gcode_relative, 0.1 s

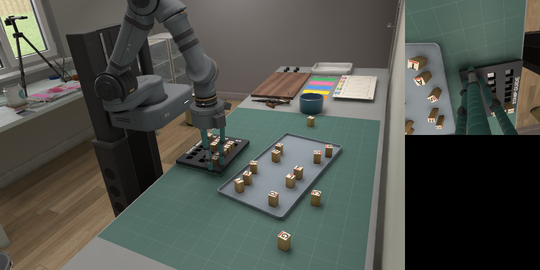R 368 -93 39, 1 1 -100, -87 -50 -1, 33. Base. Camera 791 -808 546, -48 76 -44, 87 48 -11

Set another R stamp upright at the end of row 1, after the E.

G91 G1 X0.0 Y0.0 Z0.0 A0.0 B0.0 C0.0 S36.8
